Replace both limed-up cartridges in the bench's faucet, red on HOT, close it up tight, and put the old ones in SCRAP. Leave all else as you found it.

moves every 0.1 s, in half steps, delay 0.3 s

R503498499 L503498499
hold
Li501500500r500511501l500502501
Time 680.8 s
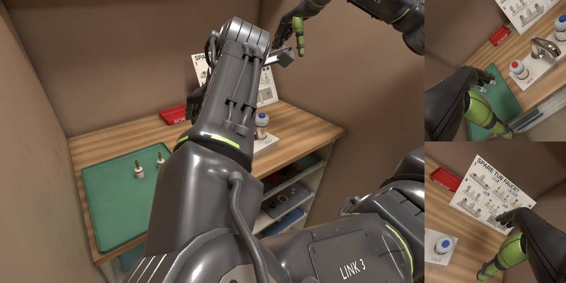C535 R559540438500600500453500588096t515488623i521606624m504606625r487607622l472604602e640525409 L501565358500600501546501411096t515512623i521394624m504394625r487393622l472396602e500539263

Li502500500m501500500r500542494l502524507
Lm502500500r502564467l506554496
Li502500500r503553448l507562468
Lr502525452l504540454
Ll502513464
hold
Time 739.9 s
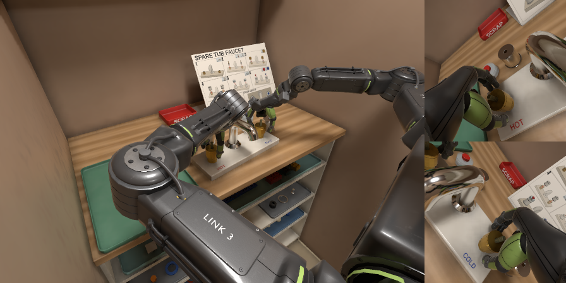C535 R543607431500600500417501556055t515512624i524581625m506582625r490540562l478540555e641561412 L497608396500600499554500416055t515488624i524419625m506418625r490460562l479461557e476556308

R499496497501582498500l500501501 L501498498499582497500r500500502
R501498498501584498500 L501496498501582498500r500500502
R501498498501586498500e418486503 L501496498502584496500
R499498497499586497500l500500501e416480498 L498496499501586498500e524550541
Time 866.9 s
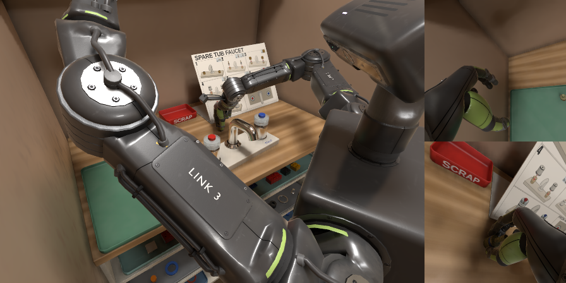C535 R506618452500600500473500596019t515529625i524562626m507562626r490540567l479539560e587555447 L433535380500600500587500451068t515495625i524411625m506411625r490460566l478461559e473526305

R501460498r500500497
R499434497r500500497l501500498
R496414500500498500500r500500497l500500498
R477414506500496500500e487466491
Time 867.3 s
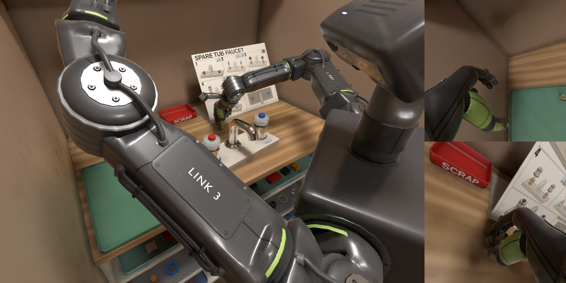C535 R506616452500600500472500596016t515531624i524563625m506562625r490540563l479540556e587555447 L433535380500600500587500451068t515495625i524411625m506411625r490460566l478461559e473526305

R453426517500496500500r500501497l500500498
R431442525500494500500
R417460530502492501500r500501497l500501498
R411478533502492501500
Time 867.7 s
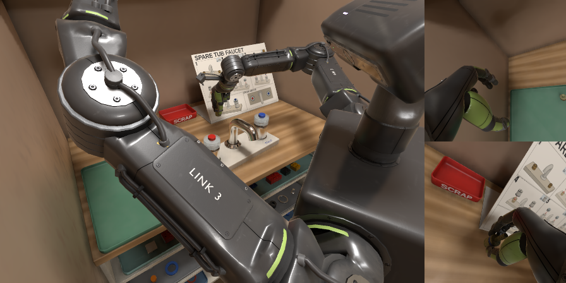C535 R503599454500600499471500596016t515531624i524562626m506562625r490540560l479540554e587550445 L433535380500600500587500451068t515495625i524411625m506411625r490460566l478461559e473526305

R411490533502492501500e421492482
R411498533502490501500m500494498r500501499l500501499e419498479
R411506533502490501500e415510477
R410514535502492501500e411522472
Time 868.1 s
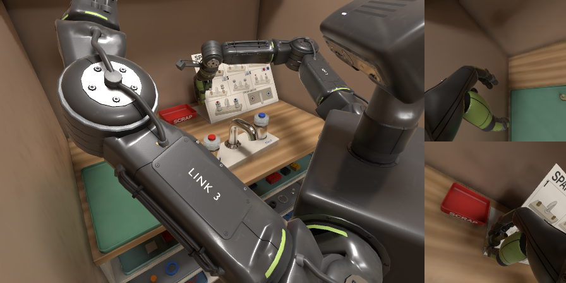C535 R484592461500600499465501594016t515531624i524562626m506562625r490541557l478541552e573545443 L433535380500600500587500451068t515495625i524411625m506411625r490460566l478461559e473526305

R411520533502492501500r499502499e408528464
R417528532502492501500e409536458
R426534527501494503500
R451556518504496502500
